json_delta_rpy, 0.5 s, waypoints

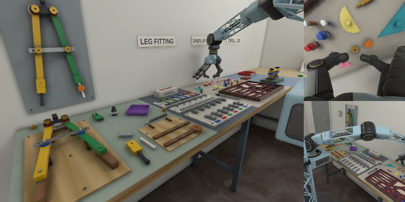R 728 -610 57, 0 1 -100, 58 81 1, 29, tips 0 -27 158, 30 122 159, 0 25 160, -30 123 158. Camera 140 532 297, 71 -63 -33, -67 -74 -4

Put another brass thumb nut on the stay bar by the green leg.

{"arm": {"position": {"x": 2.7, "y": 0.7, "z": -45.2}, "rotation": {"roll": -0.5, "pitch": -0.1, "yaw": -11.7}, "thumb": {"thumb_x": 0.0, "thumb_y": -0.6, "thumb_z": 0.2}, "index": {"index_x": 0.0, "index_y": 2.7, "index_z": -2.6}, "middle": {"middle_x": 0.0, "middle_y": 0.6, "middle_z": -0.2}, "ring": {"ring_x": 0.0, "ring_y": 2.4, "ring_z": -2.6}}}
